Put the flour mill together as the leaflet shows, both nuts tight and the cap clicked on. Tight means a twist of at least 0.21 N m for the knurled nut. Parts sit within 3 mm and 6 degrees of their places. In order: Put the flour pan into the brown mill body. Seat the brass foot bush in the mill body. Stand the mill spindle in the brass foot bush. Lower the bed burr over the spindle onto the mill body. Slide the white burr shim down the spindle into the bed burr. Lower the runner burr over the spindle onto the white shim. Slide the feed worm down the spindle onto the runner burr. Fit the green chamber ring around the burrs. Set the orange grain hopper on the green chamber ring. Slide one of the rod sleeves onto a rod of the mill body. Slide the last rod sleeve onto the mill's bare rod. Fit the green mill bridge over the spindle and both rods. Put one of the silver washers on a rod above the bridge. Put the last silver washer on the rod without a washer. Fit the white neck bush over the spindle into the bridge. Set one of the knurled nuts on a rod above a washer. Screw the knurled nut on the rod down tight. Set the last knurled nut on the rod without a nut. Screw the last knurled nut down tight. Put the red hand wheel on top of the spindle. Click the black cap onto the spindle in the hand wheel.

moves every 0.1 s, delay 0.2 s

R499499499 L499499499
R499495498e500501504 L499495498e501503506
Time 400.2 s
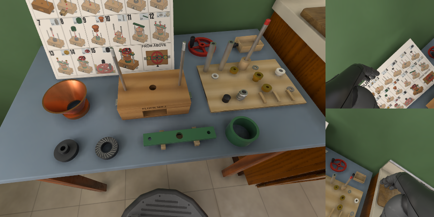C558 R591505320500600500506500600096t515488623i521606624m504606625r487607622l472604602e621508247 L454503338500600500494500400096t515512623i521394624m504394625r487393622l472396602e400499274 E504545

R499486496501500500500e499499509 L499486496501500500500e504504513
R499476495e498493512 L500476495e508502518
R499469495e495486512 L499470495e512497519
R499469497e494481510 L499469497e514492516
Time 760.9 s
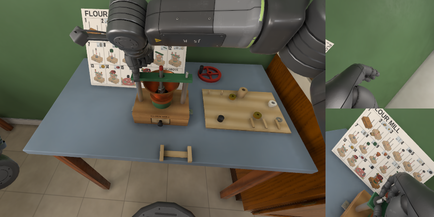C552 R480579345502600498493502600013t517527607i518565608m506544568r490541561l479540555e559526302 L395543300500400500520500402096t515511623i521396625m504395625r488395622l472397603e379591203 E504545

Rm500500504r500500502l500500502
Rr500500502
Rr500500502
Rl500500501
hold
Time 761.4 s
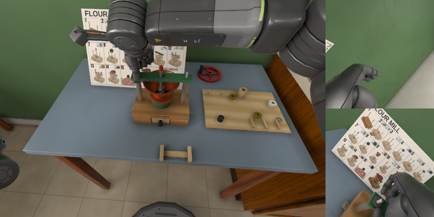C552 R480579345502600498493502600018t517524606i517570608m506544574r490540566l478540558e559526302 L395543300500400500520500402096t515511623i521396625m504395625r488395622l472397603e379591203 E504545

hold
R502498500l501499501
R502492500
R503484499500501500500
R510478498500504500500
R519476497500509500500
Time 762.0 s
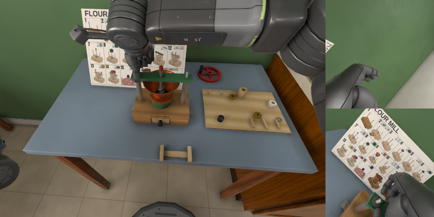C552 R481576345502600498493502600019t517524606i517570608m506544574r490540566l479539560e559525302 L395543300500400500520500402096t515511623i521396625m504395625r488395622l472397603e379591203 E504545

R532474496500514500500
R541474495500518500500
R547474494500521500500
R548477494500522500500
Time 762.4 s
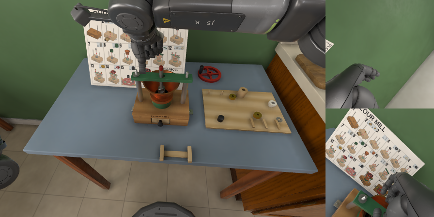C552 R488569344501600498506502600019t517524606i517570608m506544574r490540566l479539560e563521300 L395543300500400500520500402096t515511623i521396625m504395625r488395622l472397603e379591203 E504545

R547482494500522500500
R547487494500521500500e524488488
R547495494500521500500
R548501494500522499500
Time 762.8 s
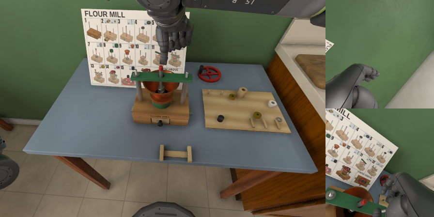C552 R506561342500600498533501594019t517524606i517570608m506544574r490540566l479539560e572515296 L394542300500400500520500402096t515511623i521396625m504395625r488395622l472397603e379591204 E504545

R548509494500522499500e522494489
R547515495500521499500e521493488
R548521494500521500500e523498489
R547524494500521500500e522504492
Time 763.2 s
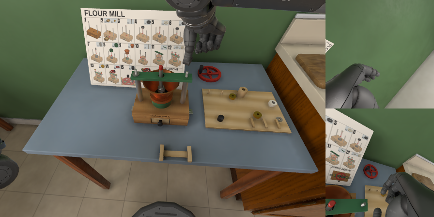C552 R525563339500600499561501580019t517524606i517570608m506544574r490540566l479539560e584512291 L394542300500400500520500402096t515511623i521396625m504395625r488395622l472397603e379591203 E504545

R547526494499521500500e521501490
R547526495499522499500e519500490
R547525495500522499500
R546525494500521499500
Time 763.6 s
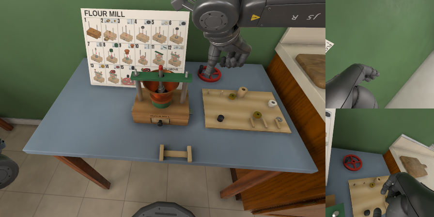C552 R543572337500600499580501560019t517524606i517570608m506544574r490540566l479539560e592512287 L394542300500400500520500402096t515511623i521396625m504395625r488395622l472397603e379591203 E504545

R547525494500521500500
R547526494500521500500
R547526494500521500500
R546525494500521499500
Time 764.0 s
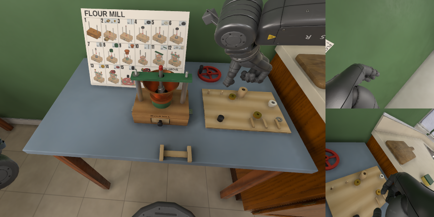C552 R560582335500600499594501535019t517524606i517570608m506544574r490540566l479539560e601518284 L394542300500400500520500402096t515511623i521396625m504395625r488395622l472397603e379591203 E504545

R548526494500522499500
R547526495500522499500e518514491
R547526495500521500500e519514489
R547525495501521500500e517515490
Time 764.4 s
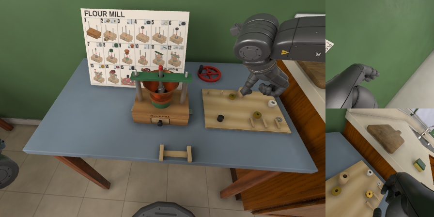C552 R575591333500600499599500512019t517524606i517570608m506544574r490540566l479539560e607522282 L394542300500400500520500402096t515511623i521396625m504395625r488395622l472397603e379591203 E504545

R547525494501521500500e517517490
R547526494500521499500e514516492
R545525494500521499500e514518492
R543524495500520500500e513521492
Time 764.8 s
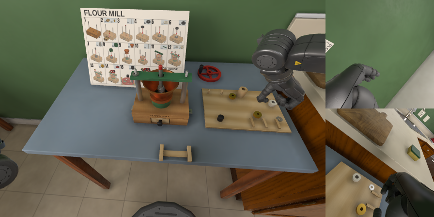C552 R595602331500600500598500481019t517524606i517570608m506544574r490540566l479539560e615529277 L394542300500400500520500402096t515511623i521396625m504395625r488395622l472397603e379591203 E504545

R533525495500515500500e509519496
R523524497500510500500
R510522498
R504517499
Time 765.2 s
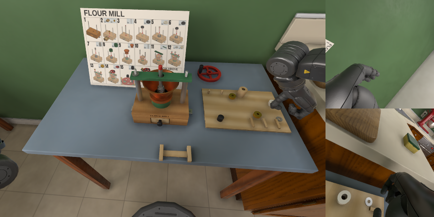C552 R607610329500600499592500462019t517524606i517570608m506544574r490540566l479539560e618535275 L394542300500400500520500402096t515511623i521396625m504395625r488395622l472397603e378591203 E504545

R500509500
hold
hold
hold
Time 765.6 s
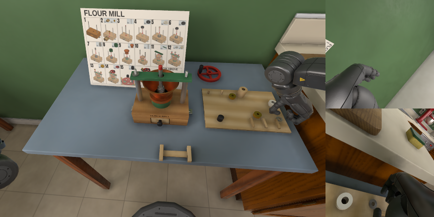C552 R609616329500600499591500459019t517524606i517570608m506544574r490540566l479539560e618538276 L394542300500400500520500402096t515511623i521396625m504395625r488395622l472397603e378591203 E504545

hold
hold
R499499500
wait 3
R500500500
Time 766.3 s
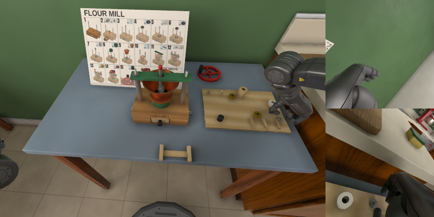C552 R608616329500600499591500460019t517524606i517570608m506544574r490540566l479539560e618538276 L394542300500400500520500402096t515511623i521396625m504395625r488395622l472397603e378591203 E504545

R500501501
R500503501501501500500
R500505501
R500505500
R500505500
R500505500
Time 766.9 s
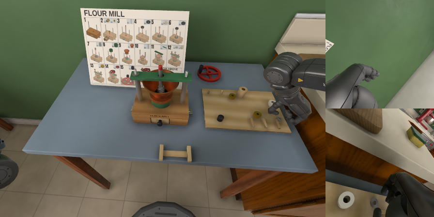C552 R608617330500600500591500459019t517524606i517570608m506544574r490540566l479539560e618539277 L394542300500400500520500402096t515511623i521396625m504395625r488395622l472397603e378591203 E504545

R500506500
R500505500
R500505500
R500505501
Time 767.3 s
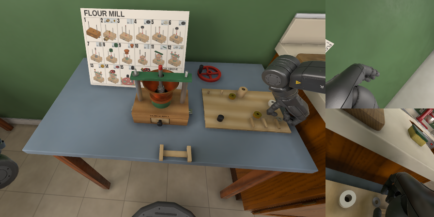C552 R608619330500600500591500459019t517524606i517570608m506544574r490540566l479539560e618540277 L394542300500400500520500402096t515511623i521396625m504395625r488395622l472397603e378591203 E504545

R500505500
R500504500
R501503500
hold
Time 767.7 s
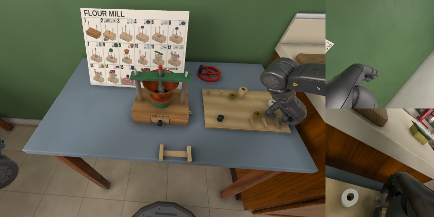C552 R608621330500600500591500459019t517524606i517570608m506544574r490540566l479539560e617541278 L394542300500400500520500402096t515511623i521396625m504395625r488395622l472397603e378591203 E504545

hold
hold
Rt501505500i501496501
hold
R500501500i500496501
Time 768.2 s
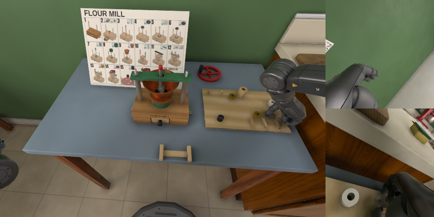C552 R608622330500600500591500459017t517524606i517569607m506544574r490540566l479539560e617541278 L394542300500400500520500402096t515511623i521396625m504395625r488395622l472397603e379591203 E504545

Rt500502500i500495500
hold
Rt500502500i500495500
Rt500503500i500496501
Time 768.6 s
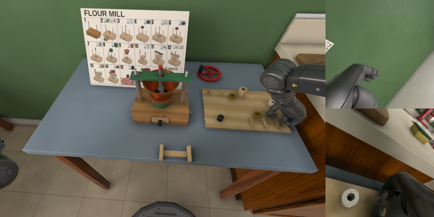C552 R608622330500600500591500459010t518529606i518564607m506544574r490540566l479539560e617541278 L394542300500400500520500402096t515511623i521396625m504395625r488395622l472397603e379591203 E504545

Rt500502500i500500501
Rt500500499i500498499l500500499
Rt500502498i501497498m500500497r500500497l500500497
Rl501500497
R500500499t500504499i500496499m500500497r500500497
Ri500495499m500500497r500500497l501501497
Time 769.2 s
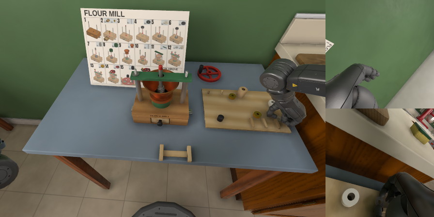C552 R608622330500600500591500459008t518530606i518562607m506544572r490540564l479539558e617541278 L394542300500400500520500402096t515511623i521396625m504395625r488395622l472397603e379591203 E504545

Rm500500497
Rm500500497r500500497l500500498
R500499500m500500497r500501497l500501498
R500497500
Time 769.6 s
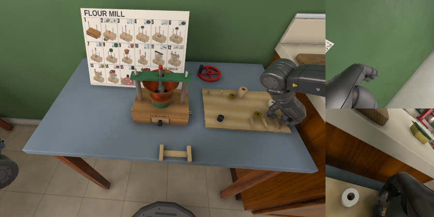C552 R608622330500600500591500459008t518530607i518562608m506544568r490540561l479540555e617541278 L394542300500400500520500402096t515511623i521396625m504395625r488395622l472397603e379591203 E504545

R500493500m500501498
R500489500
R499485500500499500500r499501499l500501499
R492482501500494500500
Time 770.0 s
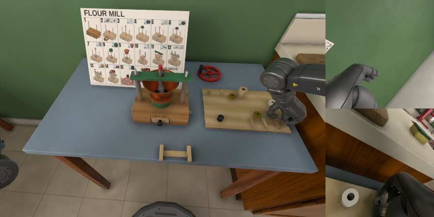C552 R608620330500600500591500459008t518530607i518562608m506544565r490541559l479541553e618540277 L394542300500400500520500402096t515511623i521396625m504395625r488395622l472397603e378591203 E504545

R483480502500488500500
R473480503500483500500
R469481504500480500500
R467481504500478500500
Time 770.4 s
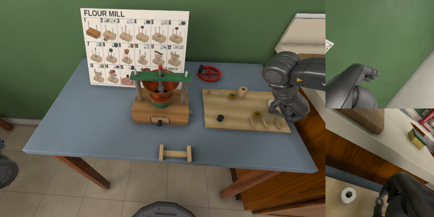C552 R604614330500600500595500468009t518530607i518562608m506545565r490542558l478542552e617537277 L394542300500400500520500402096t515511623i521396625m504395625r488395622l472397603e378591203 E504545

R467481504500478500500
R467482504500478500500
R467482504500479500500
R468483504500479500500e491485504
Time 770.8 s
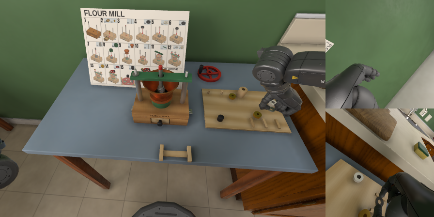C552 R593608332500600500600500492009t518530607i518562608m506545565r490542558l478542552e616534278 L394542300500400500520500402096t515511623i521396625m504395625r488395622l472397603e379591203 E504545

R467482504500478501500
R467482504500478501500
R467482504500478500500
R468482504500478500500
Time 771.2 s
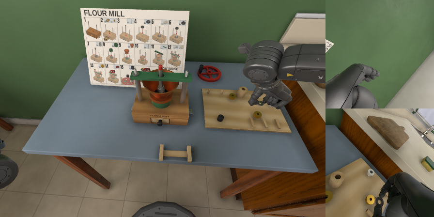C552 R581601333500600500598500520009t518530607i518562608m506545565r490542558l478542552e612528279 L394542300500400500520500402096t515511623i521396625m504395625r488395622l472397603e379591203 E504545

R467482504500478500500
R468482504500478501500
R468482504500478500500
R468482504500478500500
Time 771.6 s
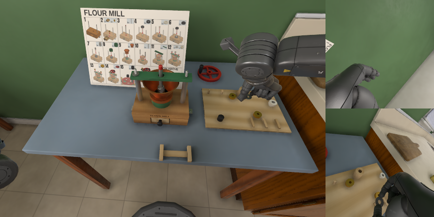C552 R568595335500600500588500547009t518530607i518562608m506545565r490542558l478542552e609524281 L394542300500400500520500402096t515511623i521396625m504395625r488395622l472397603e379591203 E504545

R467482504500479500500
R467482504500479501500
R467482504500478501500
R468482504500478501500e492489501
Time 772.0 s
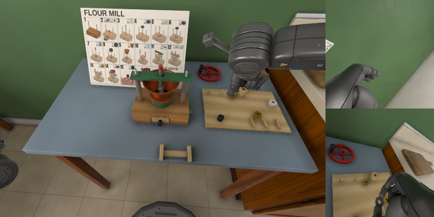C552 R555587337500600500570500572009t518530607i518562608m506545565r490542558l478542552e605520283 L394542300500400500520500402096t515511623i521396625m504395625r488395622l472397603e379591203 E504545

R468482504500478500500
R468481504500478500500
R468482504500478500500
R468482504501478501500
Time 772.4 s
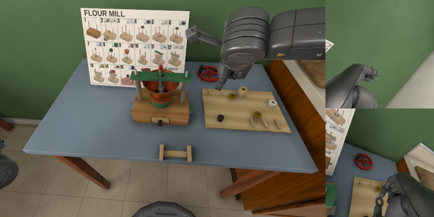C552 R544582338500600500550500587009t518530607i518562608m506545565r490542558l478542552e602518283 L394542300500400500520500402096t515511623i521396625m504395625r488395622l472397603e379591203 E504545

R469482504500479501500
R468482504500479501500
R469482504500479500500
R471486504501480500500
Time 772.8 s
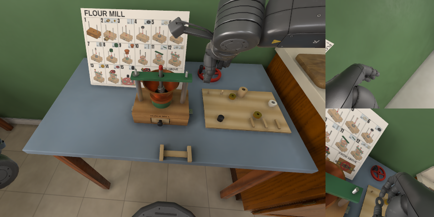C552 R530574340500600500520500598009t518530607i518562608m506545565r490542558l478542552e598515285 L394542300500400500520500402096t515511623i521396625m504395625r488395622l472397603e379591203 E504545

R476490503501483501500
R485499502500489501500
R494507500
R500508500
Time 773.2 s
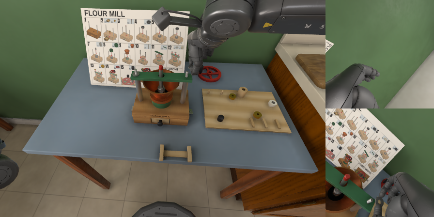C552 R520570341500600500497500600009t518530607i518562608m506545565r490542558l478542552e595515287 L394542300500400500520500402096t515511623i521396625m504395625r488395622l472397603e379591203 E504545

hold
hold
hold
hold
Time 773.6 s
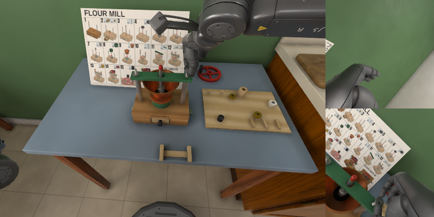C552 R518572341500600500493500600009t518530607i518562608m506545565r490542558l478542552e594517288 L394542300500400500520500402096t515511623i521396625m504395625r488395622l472397603e379591203 E504545

hold
hold
R502500500
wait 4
R500501500500500499500
R500503500
R500505500
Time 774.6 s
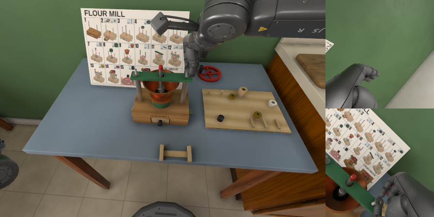C552 R518572341500600500493500600009t518530607i518562608m506545565r490542558l478542552e595517288 L394542300500400500520500402096t515511623i521396625m504395625r488395622l472397603e379591203 E504545

R501505500
R501505500
R501505500
R501505500
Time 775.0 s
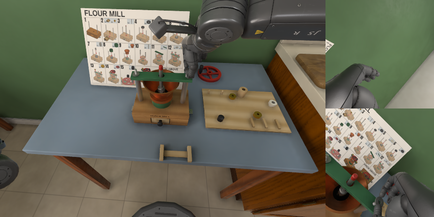C552 R518574342501600500493500600009t518530607i518562608m506545565r490542558l478542552e594517289 L394542300500400500520500402096t515511623i521396625m504395625r488395622l472397603e379591203 E504545

R501505500e499499500
R501505500
R501505499
R501506499
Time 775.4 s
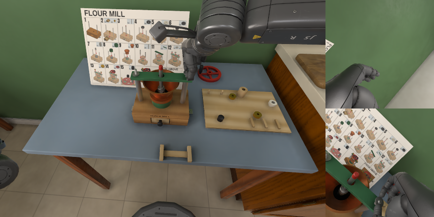C552 R518576342501600500493500600009t518530607i518562608m506545565r490542558l478542552e594518289 L394542300500400500520500402096t515511623i521396625m504395625r488395622l472397603e379591203 E504545

R501506500
Rt499503498i501495497
hold
R501499500501500500500
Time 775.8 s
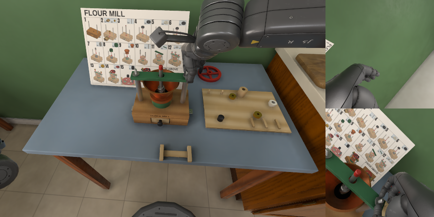C552 R518578342501600500493500600009t518530607i518562608m506545565r490542558l478542552e594519289 L394542300500400500520500402096t515511623i521396625m504395625r488395622l472397603e379591203 E504545

hold
R501499499
hold
Rt500501499i500497499
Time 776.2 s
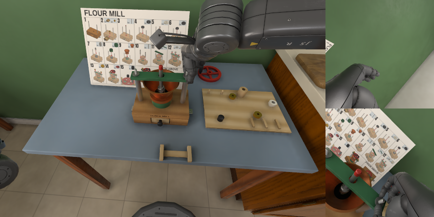C552 R518578342501600500493500600009t517530607i518562608m506545565r490542558l478542552e594518289 L394542300500400500520500402096t515511623i521396625m504395625r488395622l472397603e379591203 E504545

Rt501500500i500499500
Rt500499500i500501500
Rt500498500i500502500
Rt499497500i499503500
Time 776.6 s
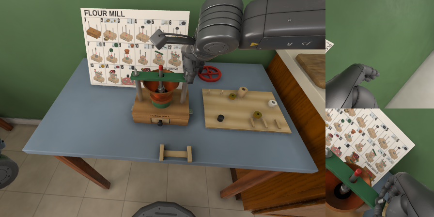C552 R518578341501600500493500600009t518530607i518562608m506545565r490542558l478542552e594518289 L394542300500400500520500402096t515511623i521396625m504395625r488395622l472397603e379591203 E504545

Rt499493500i499508500m500499504r500500502l500499502
Rt499495500m500500506l501497503
Rt500497499m500500506r500499506l501498504
Rm500500505l500500502
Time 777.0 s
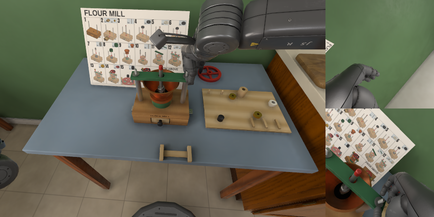C552 R518578341501600500493500600018t516523607i517569608m506544569r490541559l478540554e594518289 L394542300500400500520500402096t515511623i521396625m504395625r488395622l472397603e379591203 E504545

Rr500499505l500500502
Rr500500502l500499502
Rm500500501r500500502l501499503
hold
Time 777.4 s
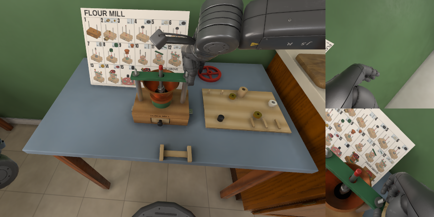C552 R518578341501600500493500600020t517523606i517571608m506544573r490540565l478539558e594518289 L394542300500400500520500402096t515511623i521396625m504395625r488395622l472397603e379591203 E504545

hold
R502496500
R504491500
R509487501
R516486501
R520487501
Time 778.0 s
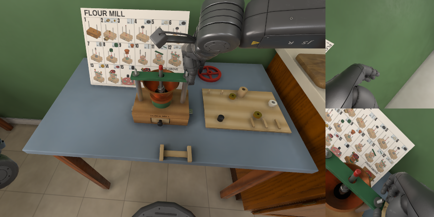C552 R519577342501600500493500600020t517523606i517571608m506544574r490540566l479539559e594518289 L394542300500400500520500402096t515511623i521396625m504395625r488395622l472397603e379591203 E504545

R518490500
R512493500
hold
hold
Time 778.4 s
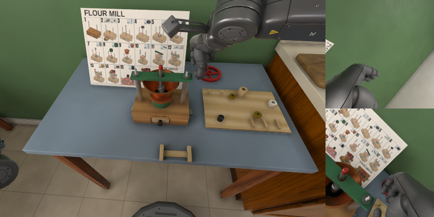C552 R524573342501600501493499600020t517523606i517571608m506544574r490540566l479539559e599517286 L394542300500400500520500402096t515511623i521396625m504395625r488395622l472397603e379591203 E504545

hold
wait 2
Rt500498504i499503505
Rt501489513i498514514
Rt500477517i498526515
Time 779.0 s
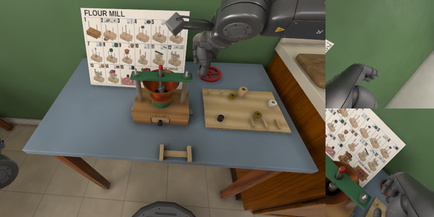C552 R526572342501600500493500600020t517523606i517571608m506544574r490540566l479539559e600517285 L394542300500400500520500402096t515511623i521396625m504395625r488395622l472397603e379591203 E504545

Rt499470512i500528508
Rt499477504
Rt498488499i501507499
Ri500502500
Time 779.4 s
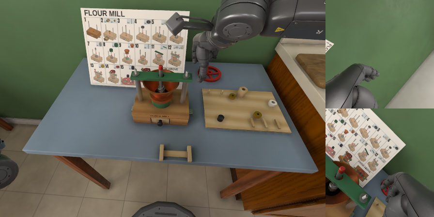C552 R525572342501600500493500600063t516495624i515602624m506544574r490540566l479539559e600517285 L394542300500400500520500402096t515511623i521396625m504395625r488395622l472397603e379591203 E504545

hold
hold
hold
R509502500500502501500t500507501i500497501
